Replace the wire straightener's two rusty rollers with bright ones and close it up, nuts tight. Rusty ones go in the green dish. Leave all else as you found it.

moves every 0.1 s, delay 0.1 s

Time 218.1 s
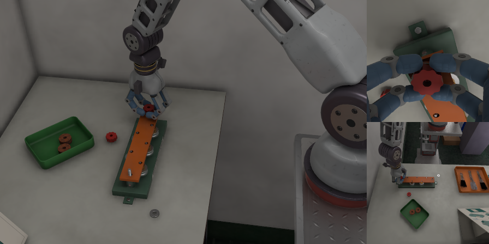C542 R472726514500600500589500455007t518487629i518510630m482510630r482489630e514585480

Rt500502499
R500498500
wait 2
Rt500502499i500496498m500497498r500504498
R500499500500499500500t500501499i500499499m500499499r500501499
R500499500500498500500t500499500i500501500m500501500r500499500
R500499500500497500500
R500499500500497500500t500499500i500501500m500501500r500499500
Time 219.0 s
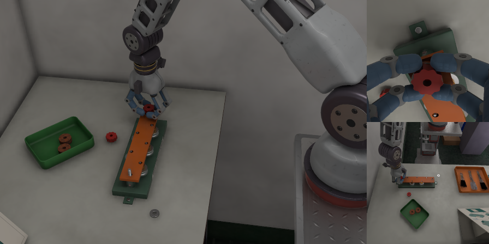C542 R472726514500600500590500456009t518487630i518511630m482511630r482488630e514585480

R500499500500494500500t500498500m500501500
R500499500500474500500t500496500i500503500m500503500r500497500
R500500500500452500500t500494500i500507499m500508499r500494499
R500500500500440501500t500495500i500507499m500509500r500493499
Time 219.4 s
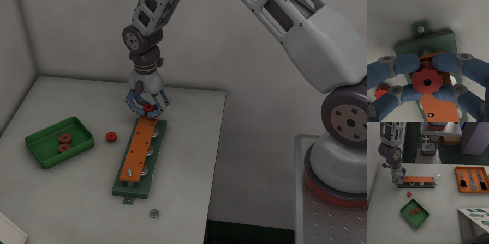C542 R472725514500600500596500471013t518485630i518513631m482512630r482486631e514585480

R500500500500438501500t500498501i500505500m500506501r500496500
R500500500500438501500t500501501i500502501m500502501
R500500500500438500500i500500501m500499501
R500500500500438500500m500499500
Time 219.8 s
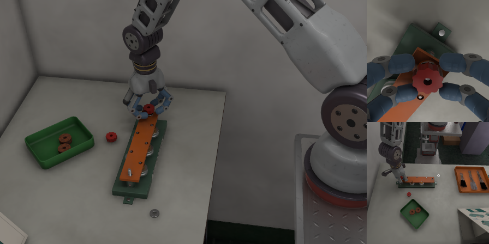C542 R472725514500600500577500563023t518481631i518520630m482520631r482481630e514585480

R500500500500437500500i500499500r500501500
R500500500500437501500
R500500500500438501500
R500500500500438500500
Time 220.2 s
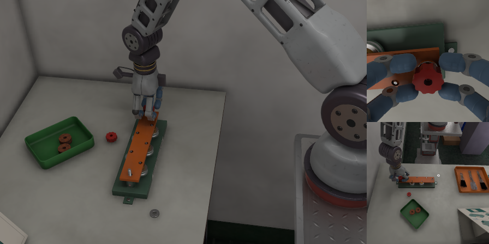C542 R472725514500600500510500600021t518482631i518519631m482519631r482481630e514585480

R500500500500438500500
R500500500499438500500
R501500500499438500500
R500500500500437501500
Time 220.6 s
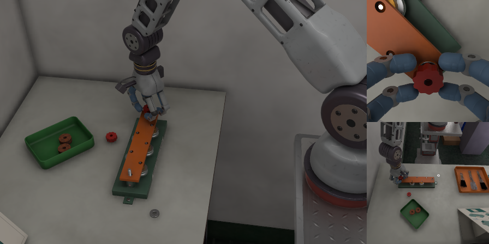C542 R472725515500600500429500571021t518482631i518519631m482519631r482482630e514585480

R500500500500437501500
R500500500500437500500
R500501500500438500500
R500500500500438500500
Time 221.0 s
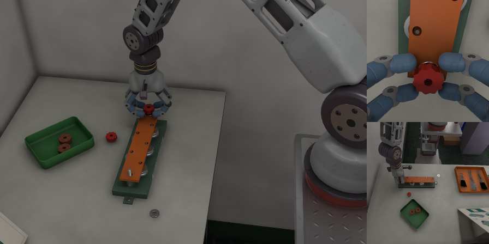C542 R472725514500600500402500478021t518482631i518519631m482519631r482482630e514585480

R500500500500438501500
R500500500500437501500
R500500500500437500500
R500500500500438500500
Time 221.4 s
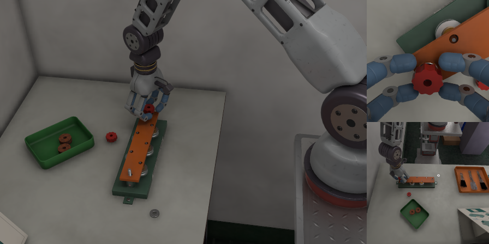C542 R472726515500600500456500410021t518482631i518519631m482519631r482482630e514585480

R500500500500438500500
R500500500500438500500
R500500500500441500500
R500500500500462501500
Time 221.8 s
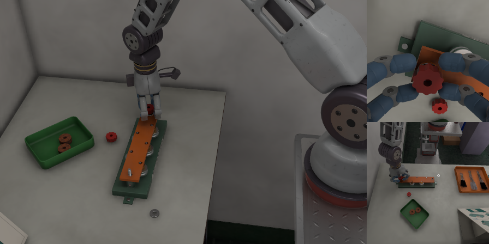C542 R472725514500600500541500409021t518482631i518519631m482519631r482482630e514585480

R500500500500485501500
hold
hold
hold
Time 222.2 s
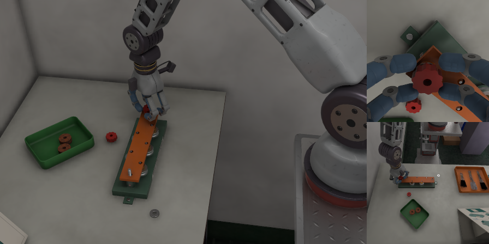C542 R472725514500600500561500421021t518482631i518519631m482519631r482482630e514585480

hold
hold
R500501500
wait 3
R500500500500501499500t500501500i500498500m500498500r500501500
R500500500500502499500t500505500i500495500m500495500r500505500
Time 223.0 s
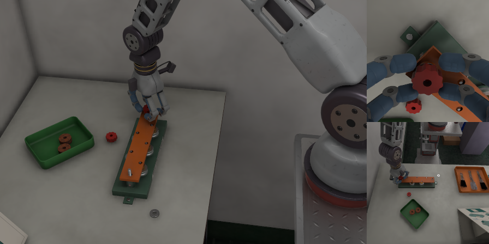C542 R472726514500600500561500421021t518482631i518519631m482519631r482482630e514585480

R500500500500502500500m500495500
R500500500500502500500t500504500i500495500m500495500r500505500
R500500500500503500500t500503500i500495500m500495500r500505500
R500500499500507500500t500503500i500495500m500495500r500499500
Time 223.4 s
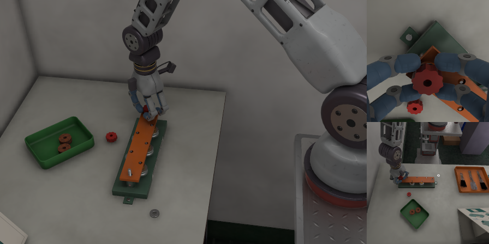C542 R472726515501600500558500419011t518486631i518514631m482514631r482486630e513585480

R500500500500526500500t500499500i500499500m500499500r500501500
R500500500500548500500t500501498i500497498m500496498r500504498
R500500500500560500500t500504496i500493495m500493495r500509495
R500500500500562500500t500507495i500491494m500490493r500511494
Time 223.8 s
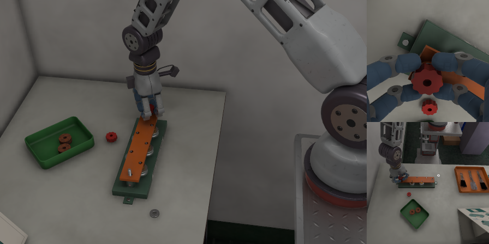C542 R472726514500600500516500401010t518486631i518512631m482512631r482487630e514585480

R500500500500562499500t500506496m500491494
R500499500500562499500t500506497i500491495m500490495r500510495
R501499499500563500500
R501499499500563500500
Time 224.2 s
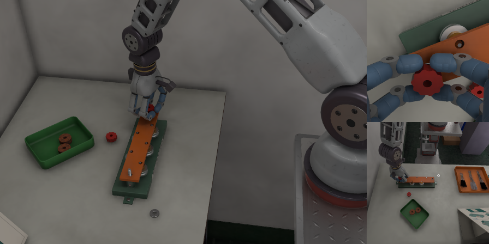C542 R472726514500600500433500425006t518488629i518510629m482510629r482490629e513586480

R501499499500562500500t500506497
R501499499500562499500i500490495m500490495r500510495
R501499499500563499500
R501499499500563500500
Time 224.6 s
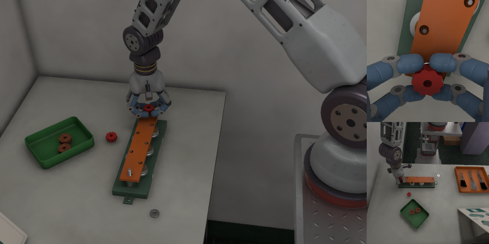C542 R472726515500600500400500494005t518489629i518510629m482510630r482490629e514585480

R501499499500562500500
R501499499500562500500
R500499499500563499500
R500499499500563499500
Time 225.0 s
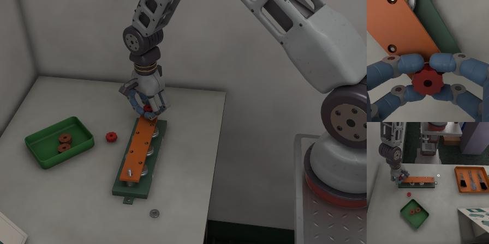C542 R472726515500600500441500581005t518489629i518510630m482510630r482490630e513585480

R500499499500562500500
R500499499500562500500
R500499499500563499500
R500499499500563499500
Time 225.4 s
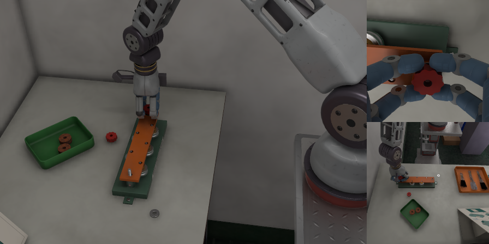C542 R472726515500600500526500597005t518489630i518510630m482510630r482490630e513586480

R500499499501562499500
R500499499501562500500
R500499499500563500500
R500499499500563500500
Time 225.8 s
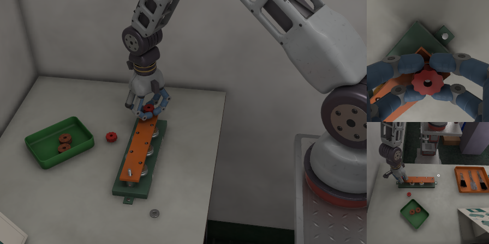C542 R472726515500600501591500541005t518489630i518510630m482510630r482490630e513586480

R500499499500562499500
R500499499500558499500
R500499499500538500500
R500499499500516500500
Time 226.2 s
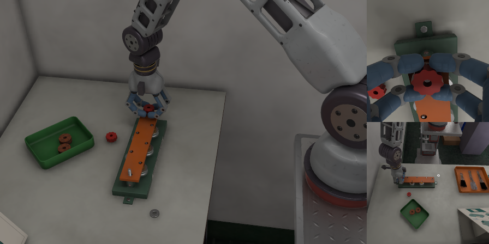C542 R472726515500600500591500459004t518489630i518509630m482509630r482490630e513586480

hold
hold
R500499499500498500500t500506497i500490495r500510495
R500499499500497500500t500503498i500495497m500495497r500506497
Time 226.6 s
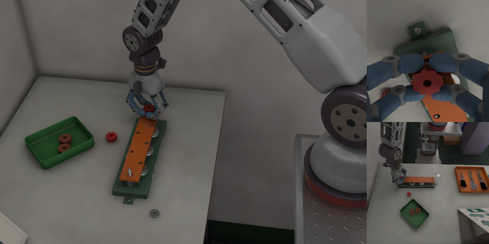C542 R472726514500600500589500454004t518489630i518509630m482509630r482490630e513586480

R500499499500497500500t500497500i500503499m500503499r500498499
R500499499500497500500t500493502i500508501m500509501r500492501
R500500499500497500500t500493502i500509501m500509501r500492501
R500500500500493500500t500494501i500508501m500509501r500492501
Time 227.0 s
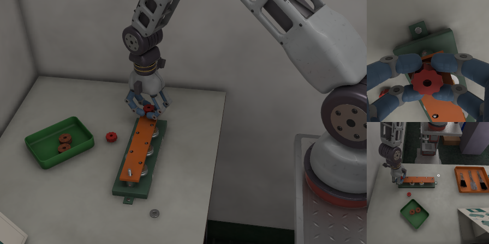C542 R472726514500600500590499457014t518484631i518514630m482514630r482486630e513586480

R500500500500473500500i500504500m500503500r500496500
R500499500500452501500t500500499i500501500r500499500
R500500500500440501500
R500500501500438501500i500499500r500501500
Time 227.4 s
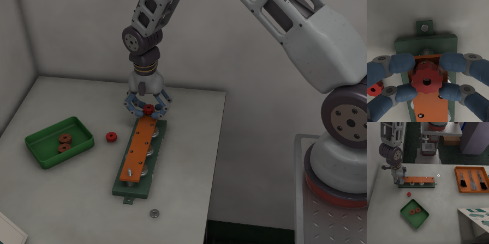C542 R472726514500600500600500502023t518481631i518519631m482519631r482481631e513585480

R500500500500438500500
R500499500500438500500
R500500500500437501500
R500500500500437501500
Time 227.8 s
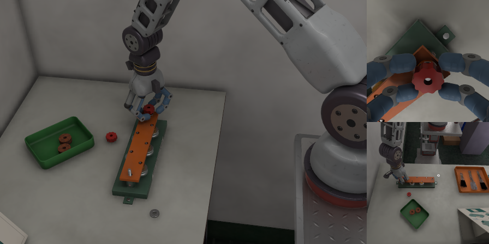C542 R472726514500600500561499579021t518481630i518519630m482519630r482481631e513585480

R500500500500438500500
R500500500500438500500
R500500500500438501500
R500500500500438501500
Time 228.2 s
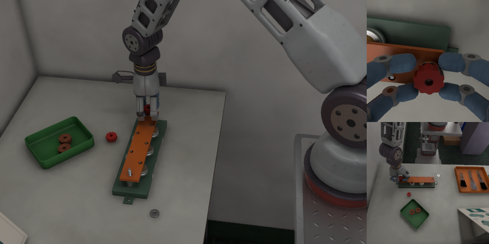C542 R472726514500600500477500597021t518481630i518519630m482519630r482481631e514585480

R500500500500437500500
R500500500500437500500
R500500500500438500500
R500500500500438500500
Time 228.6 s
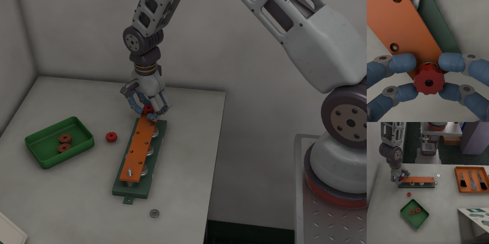C542 R472726514500600500410499543021t518481630i518519630m482519630r482481631e514585480

R500500500500437500500
R500500500499437500500
R500500500499438500500
R500500500500438501500
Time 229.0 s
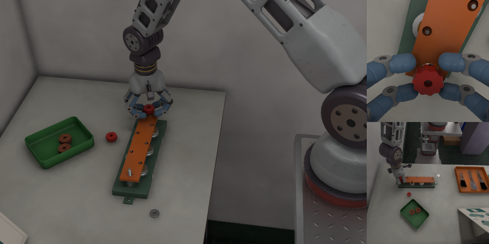C542 R472726514500600500410500457021t518481630i518519630m482519630r482481631e514585480

R500499500500438501500
R500499500500438500500
R500500500500437500500
R500500500500437501500
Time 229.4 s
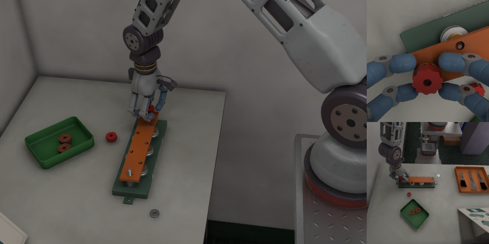C542 R472726514500600500476500403021t518481630i518519630m482519630r482481631e514585480

R500500500500438501500
R500500500500442500500
R500500500500462500500
R500500500500485500500
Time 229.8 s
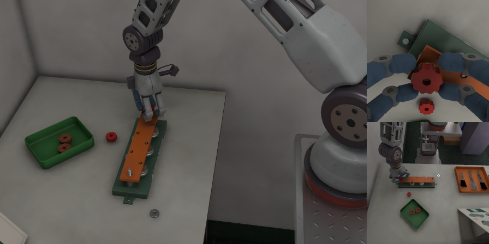C542 R472726514500600500550500413021t518481630i518519630m482519630r482481631e514585480

hold
R500500500500500500500
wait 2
R500500500500501500500t500501500i500498500m500498500r500502500
R500500500500502500500t500505500i500495500m500495500r500505500
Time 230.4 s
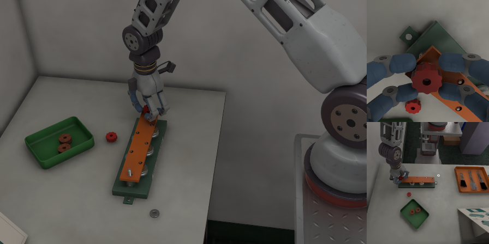C542 R472726514500600500561500421021t518481630i518518630m482519630r482481631e514585480

R500500500500503500500r500505500
Rt500504500i500495500m500495500r500505500
R500500500500502500500t500498500i500495500m500495500r500505500
R500500500500506500500i500495500m500495500r500501500
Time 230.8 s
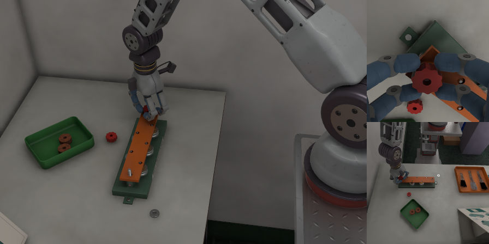C542 R472726514500600500558500419012t518486631i518513631m482514631r482486631e514585480

R500500500500527500500t500499500i500499500m500499500r500501499
R500500500501548500500t500503499i500497498m500497498r500505497
R500501500501560500500t500506497i500494495m500493495r500509495
R500500500500562500500t500507496i500491494m500490494r500511494
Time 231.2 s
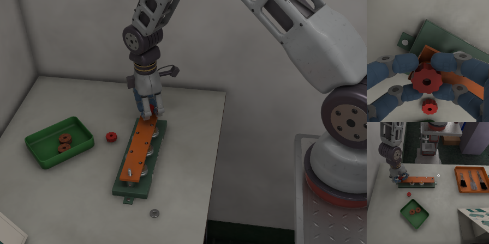C542 R472726514500600500526500404011t518484630i518511631m482512631r482487631e514585480

R500500500499562500500t500505497m500492495
R500499500500562499500t500504498i500493496
R500499500500563499500m500493496
R500499500500563500500
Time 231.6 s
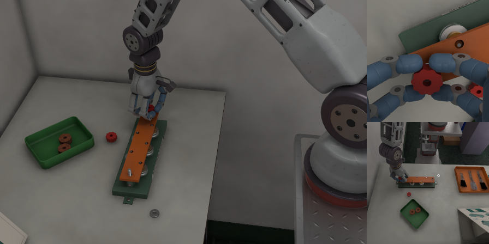C542 R472726514500600500434500425005t518488629i518509629m482510629r482489630e513586480

R501499500500563500500
R501499499500562499500
R501499499500562499500
R501499499500563500500
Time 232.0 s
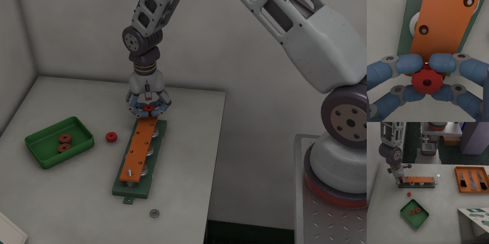C542 R472726515500600500400500505005t518488629i518509629m482510629r482490630e513586480

R501499499500563500500
R500499499500562500500
R500499499500562500500
R500499499500563500500
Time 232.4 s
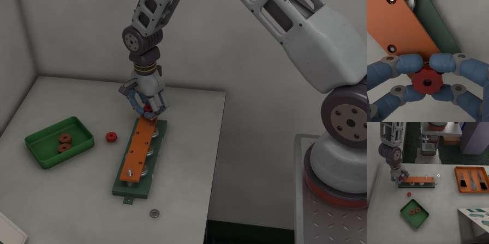C542 R472726515500600500441500581005t518488629i518509629m482510629r482490630e514586480

R500499499500563499500
R500499499500562499500
R500499499500562499500
R500499499501563500500
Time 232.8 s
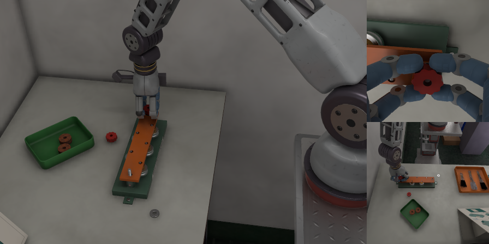C542 R472726515500600500526500597005t518488629i518509629m482510629r482490630e514586480

R500499499501563499500
R500499499500562499500
R499499499500562500500
R499499499500562500500
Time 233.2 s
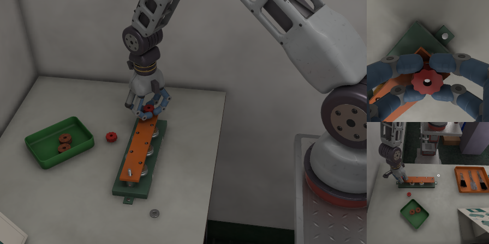C542 R472726515500600500591500541005t518488629i518509629m482510629r482490630e513586480

R499499499500562499500
R500499499500559499500
R500499499501538500500
R499499499500515500500t500503499
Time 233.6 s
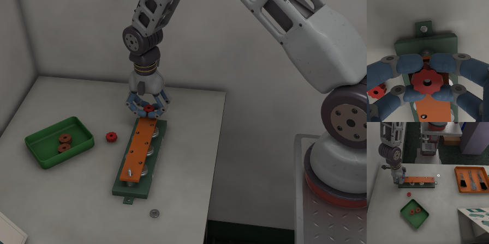C542 R472726514500600500591500459005t518488629i518509629m482510629r482490630e514586480

hold
R500499500500500500500
hold
hold
